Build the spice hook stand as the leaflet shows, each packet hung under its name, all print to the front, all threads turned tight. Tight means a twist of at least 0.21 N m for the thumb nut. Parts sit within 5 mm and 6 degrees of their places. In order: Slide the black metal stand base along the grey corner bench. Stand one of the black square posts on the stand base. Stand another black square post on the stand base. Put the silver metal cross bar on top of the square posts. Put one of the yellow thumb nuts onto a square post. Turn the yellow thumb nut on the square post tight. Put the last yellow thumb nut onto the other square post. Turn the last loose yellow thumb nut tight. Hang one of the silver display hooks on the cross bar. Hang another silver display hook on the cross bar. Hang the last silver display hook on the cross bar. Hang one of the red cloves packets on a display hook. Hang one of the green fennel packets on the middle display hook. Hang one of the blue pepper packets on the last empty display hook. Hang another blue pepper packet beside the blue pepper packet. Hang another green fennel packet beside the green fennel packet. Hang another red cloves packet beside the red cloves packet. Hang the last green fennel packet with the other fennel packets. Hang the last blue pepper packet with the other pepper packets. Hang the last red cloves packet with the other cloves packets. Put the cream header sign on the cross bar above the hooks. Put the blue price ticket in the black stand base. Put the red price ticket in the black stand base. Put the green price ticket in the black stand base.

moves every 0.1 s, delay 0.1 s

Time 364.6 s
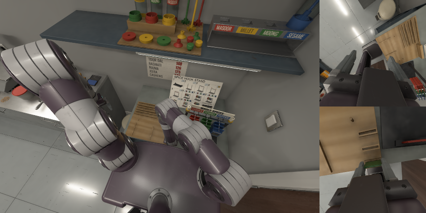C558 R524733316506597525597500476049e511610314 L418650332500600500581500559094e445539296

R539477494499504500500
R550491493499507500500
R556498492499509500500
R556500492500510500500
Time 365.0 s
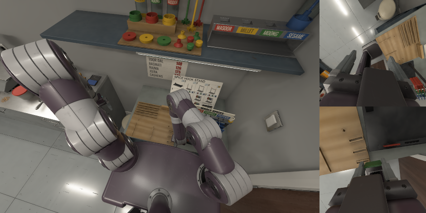C558 R539723314507597522596500471049e526602322 L419650332500600500581500559094e446539297

R555501493501509500500
R554503495501507499500
R550508499501499499500
R543514502502491499500e570516495
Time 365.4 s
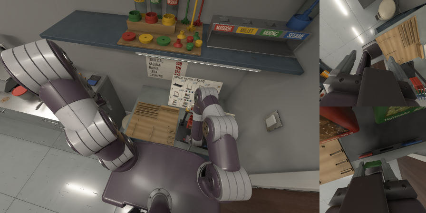C558 R562724311509597522591501459049e558605327 L418650332500600500581500559094e445539296

R528518502502491499500e545520494 Le501500499
R513518500
R504511499501499499500
R500503499500499499500
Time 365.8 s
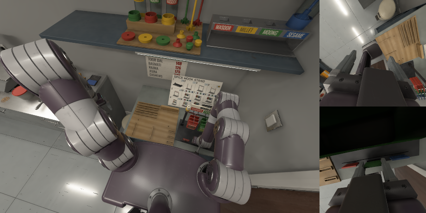C558 R574731313507597524595501468049e578612325 L418650332500600500581500559094e444539296

hold
hold
R501500499
hold
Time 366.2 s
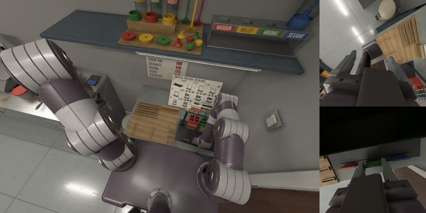C558 R575732312508597524595500469049e579613325 L418650332500600500581500559094e445539296

hold
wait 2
R500500499
R501501500
R501503500500501500500
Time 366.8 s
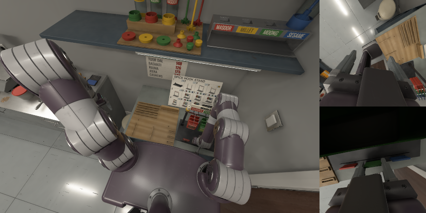C558 R575732312508597524595500469049e579613325 L418650332500600500581500559094e445539296

R501504499
R500504498
R500505499
R500505499
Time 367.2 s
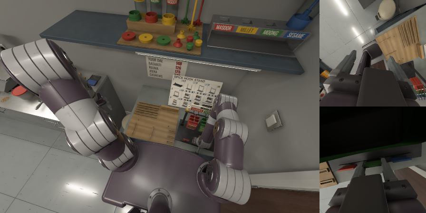C558 R575734312508597524595500468049e578615325 L418650332500600500581500559094e445539296

R500505500
R501505500
R501504499
R500499499
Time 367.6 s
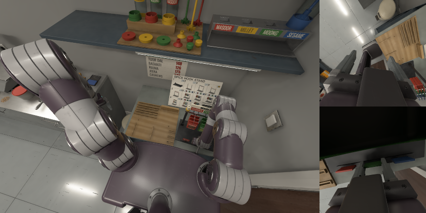C558 R575736313508597524595500468049e578617325 L418650332500600500581500559094e445539296

hold
R501500500
hold
hold
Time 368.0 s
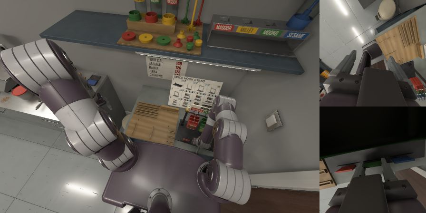C558 R575736313508597524595500468049e578617325 L418650332500600500581500559094e445539296

hold
R501499499500500500515
hold
R501500499501500500500
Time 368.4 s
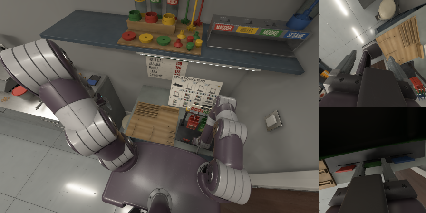C558 R575736313508597524595500468056e579617325 L418650332500600500581500559094e445539296

R500500499
R500499499
R500493499
R500485499
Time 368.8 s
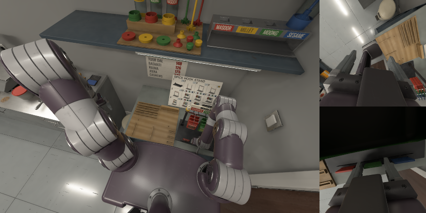C558 R575736313508597525595500468064e579617324 L418650332500600500581500559094e445539296

R499474496498500501500
R499466493495500502500
R498468487491500503500
R496475481488500504500
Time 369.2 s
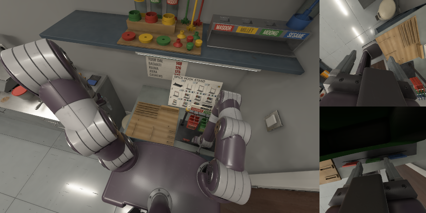C558 R575726311507597521595500468064e579606325 L418650332500600500581500559094e445539296

R494477474491500503500
R493476469
R494480473503500499500
R496487483508500498500
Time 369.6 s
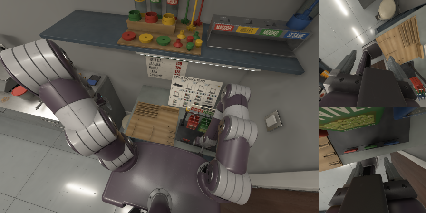C558 R573715301503599510595500468064e580595323 L418650332500600500581500559094e445539296

R498492490509500497500
R499494493508500498500
R500496496505500499500
hold
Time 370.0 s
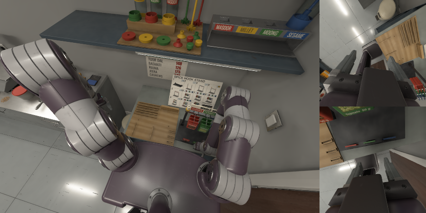C558 R571711296507597521595500469064e581599322 L418650332500600500581500559094e445539296

hold
hold
hold
hold
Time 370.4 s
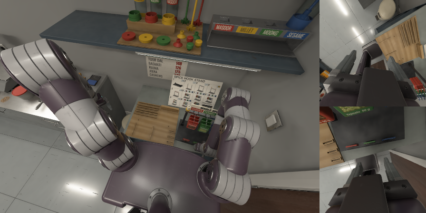C558 R571710296507597523595501469064e582600322 L418650332500600500581500559094e445539296

hold
hold
hold
hold
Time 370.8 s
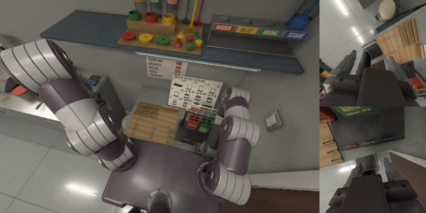C558 R571710296507597523595501469064e582600322 L418650332500600500581500559094e445539296

done
